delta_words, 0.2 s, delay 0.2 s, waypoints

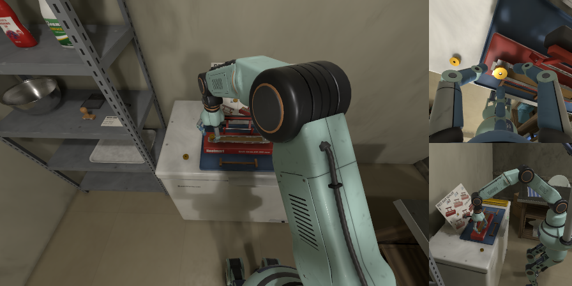R -9 558 488, 0 100 1, 99 1 -15, 52, tips 0 -34 147, 29 17 147, -29 17 146. Base. Head 0 52. Camera 665, 0 79 62, 100 0 0

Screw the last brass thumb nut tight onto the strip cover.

R left 37 up 24 near 21 ccw 35 close 1t500500500i500499500m500500500 B499500500 E497498
